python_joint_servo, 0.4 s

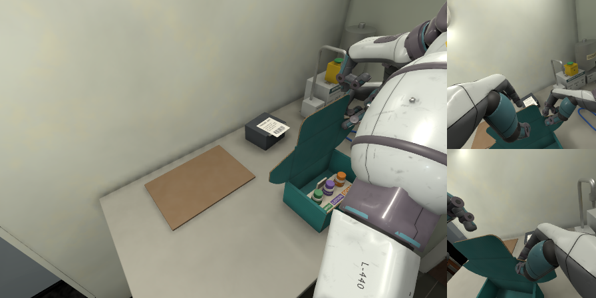R joints 74 19 -15 69 73 -73 18, 920 -108 1050, -17 80 -58, 98 21 0, 0, tips 22 47 153, 25 67 155, 9 54 90. L joints 94 12 -48 92 22 -98 61, 864 -55 1184, 22 -12 -97, -96 -20 -20, 26, tips 21 -26 153, 22 -90 154, 9 -54 92. Torso joints 468. Base. Camera 523 393 1471, 71 -23 -67, -38 -92 -8
right.servo_j([1.294, 0.323, -0.257, 1.201, 1.273, -1.271, 0.312])
right.gripper.move(0.000)
right.move_thumb(0.022, 0.047, 0.153)
right.move_index(0.025, 0.067, 0.155)
right.move_middle(0.009, 0.054, 0.090)
left.servo_j([1.633, 0.217, -0.843, 1.611, 0.391, -1.705, 1.072])
left.gripper.move(0.026)
left.move_thumb(0.021, -0.026, 0.153)
left.move_index(0.022, -0.090, 0.154)
left.move_middle(0.009, -0.054, 0.092)
torso.move(0.468)
base.move(0.000, 0.000, 0.000)

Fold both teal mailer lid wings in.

right.servo_j([1.329, 0.296, -0.262, 1.103, 1.275, -1.254, 0.260])
right.move_thumb(0.023, 0.063, 0.148)
right.move_index(0.028, 0.053, 0.149)
right.move_middle(0.009, 0.055, 0.083)
left.servo_j([1.668, 0.177, -0.852, 1.394, 0.388, -1.522, 1.034])
left.move_thumb(0.022, -0.026, 0.153)
left.move_middle(0.009, -0.054, 0.093)
